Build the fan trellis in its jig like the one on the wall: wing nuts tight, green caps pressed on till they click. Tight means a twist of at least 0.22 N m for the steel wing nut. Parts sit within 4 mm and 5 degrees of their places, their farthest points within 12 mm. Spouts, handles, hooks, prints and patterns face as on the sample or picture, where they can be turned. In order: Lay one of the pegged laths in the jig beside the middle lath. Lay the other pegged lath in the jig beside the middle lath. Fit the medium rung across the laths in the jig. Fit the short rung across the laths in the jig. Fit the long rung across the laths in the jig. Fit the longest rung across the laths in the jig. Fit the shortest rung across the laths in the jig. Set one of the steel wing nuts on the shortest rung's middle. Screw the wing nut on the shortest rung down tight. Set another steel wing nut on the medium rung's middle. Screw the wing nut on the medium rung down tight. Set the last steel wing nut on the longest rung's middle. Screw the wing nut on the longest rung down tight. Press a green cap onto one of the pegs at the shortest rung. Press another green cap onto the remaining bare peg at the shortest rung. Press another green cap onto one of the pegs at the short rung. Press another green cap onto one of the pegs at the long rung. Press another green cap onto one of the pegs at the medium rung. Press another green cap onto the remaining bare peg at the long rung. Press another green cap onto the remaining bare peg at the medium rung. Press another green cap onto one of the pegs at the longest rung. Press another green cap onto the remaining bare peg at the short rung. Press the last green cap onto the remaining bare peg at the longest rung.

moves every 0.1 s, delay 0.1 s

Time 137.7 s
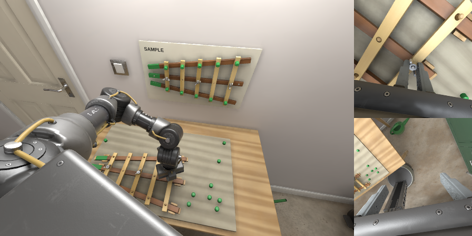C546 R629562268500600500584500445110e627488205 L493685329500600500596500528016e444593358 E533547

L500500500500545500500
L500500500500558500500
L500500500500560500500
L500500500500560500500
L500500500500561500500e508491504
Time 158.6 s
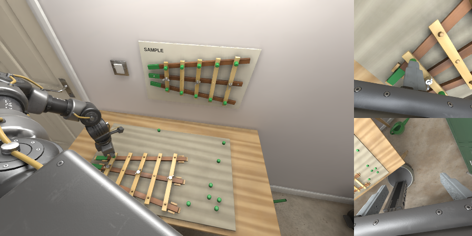C546 R629563268500600501584500445110e626488207 L416682361500600501546501411000e381565341 E533547

hold
L500511500
L500506500
L500501500
L500498500499500500530
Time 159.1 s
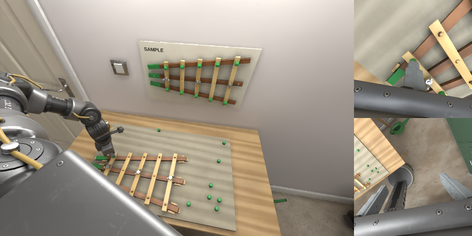C546 R629562268500600500584500445110e626488205 L417681360500600501546501411000e382565340 E533547

L500497500
hold
hold
hold
hold
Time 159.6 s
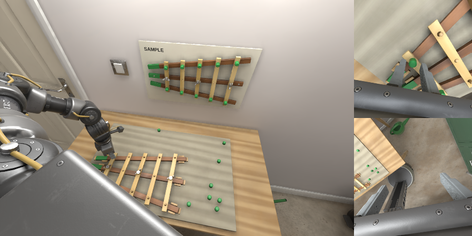C546 R629562268500600500584500445110e626488205 L417681359500600500546500411030e381565339 E533547

hold
L500504500
L500508500
L500510500
L501510500
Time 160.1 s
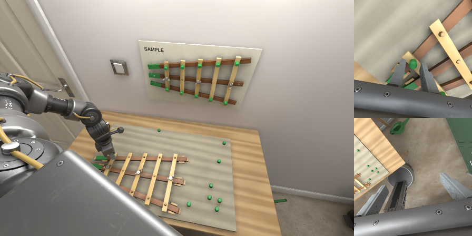C546 R629562268500600500584500445110e627488205 L417683359500600500546500411030e382565339 E533547

hold
L499503500
hold
L500500500500500500470
hold
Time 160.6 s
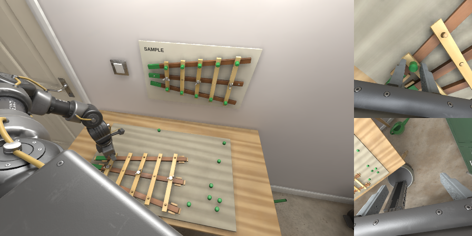C546 R629562268500600500584500445110e627488205 L417685359500600500546500411030e383567340 E533547

hold
L500500500
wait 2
L500498500
L500496500
L500496500
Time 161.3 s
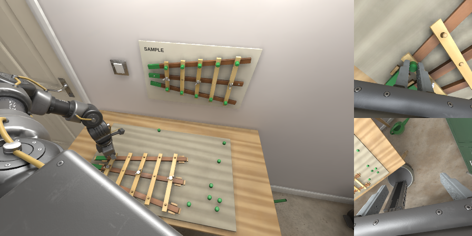C546 R629562268500600500584500445110e627488205 L417685359500600500546500411016e383567340 E533547

L500497500
hold
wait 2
L500501500
L500503500500500499515
hold
